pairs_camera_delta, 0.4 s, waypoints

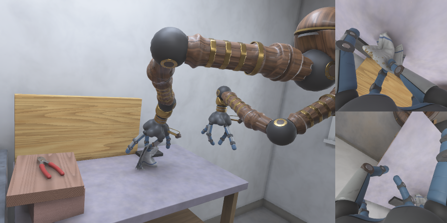R 280 175 1288, -11 98 16, -91 -3 -42, 26, tips 0 -23 179, 145 0 158, 0 23 179, -146 0 158. L -94 189 1149, -33 81 48, 46 58 -67, 0, tips 0 0 179, 116 0 177, -2 -18 181, -115 0 177. Camera 1385, 11 -98 -16

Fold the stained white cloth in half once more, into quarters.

R: position x=+0 y=+0 z=+0 grip=+1 thumb thumb_x=+0 thumb_y=+0 thumb_z=+0 index index_x=+0 index_y=+0 index_z=+1 middle middle_x=+0 middle_y=+1 middle_z=+0 ring ring_x=+0 ring_y=+0 ring_z=+0 | L: position x=-8 y=+6 z=-13 rotation rx=-1.8 ry=+0.0 rz=-1.2 thumb thumb_x=+0 thumb_y=-32 thumb_z=-22 index index_x=+0 index_y=+0 index_z=+0 middle middle_x=+2 middle_y=+46 middle_z=-36 ring ring_x=-1 ring_y=+0 ring_z=+0
